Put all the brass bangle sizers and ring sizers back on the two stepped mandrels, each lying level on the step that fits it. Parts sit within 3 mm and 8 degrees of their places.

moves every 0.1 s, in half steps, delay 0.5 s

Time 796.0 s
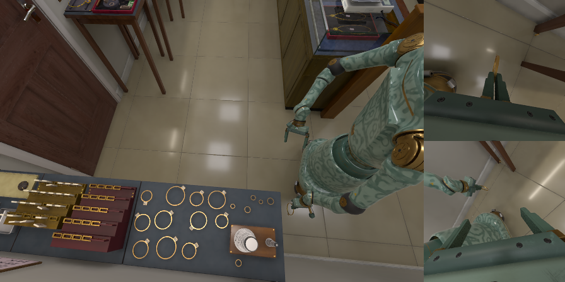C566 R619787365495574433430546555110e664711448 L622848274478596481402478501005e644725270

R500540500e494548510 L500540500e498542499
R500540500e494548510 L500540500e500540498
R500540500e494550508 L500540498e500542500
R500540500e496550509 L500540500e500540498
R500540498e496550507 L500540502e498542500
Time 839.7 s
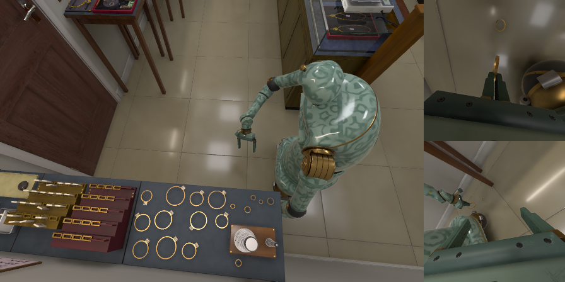C566 R548823370506573432423546543110e591753456 L615889273518598498513500599005e598763268

B518501508
B516501507
B514501506
B513501505
B511501504
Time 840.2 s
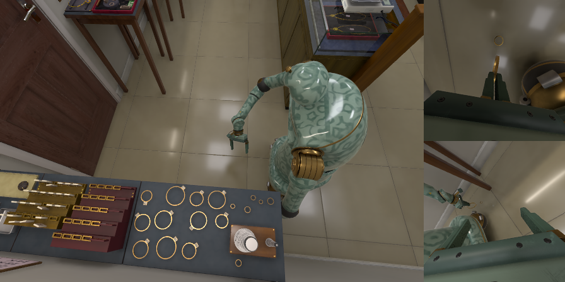C566 R535822368508573433421546541110e575753455 L605889273518598498510500600005e589763268

B509501503
B507501503
B505500502
B503500501
hold
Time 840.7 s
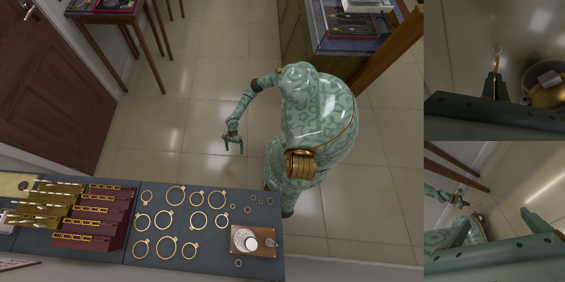C566 R527822366510573433420546539110e564753455 L599889273518598499507500600005e582763267

hold
hold
L500502502498500500500
L499504502496500501500
L497508505495502503500
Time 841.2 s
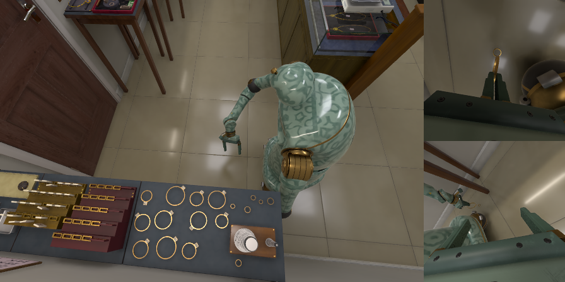C566 R524822366510573433420546538110e560753454 L597889273518598499507500600005e580763267

L496514507493502506500
L496516507491502504500
L498516507491502504500
L498516507493502504500
L501514506493502504500
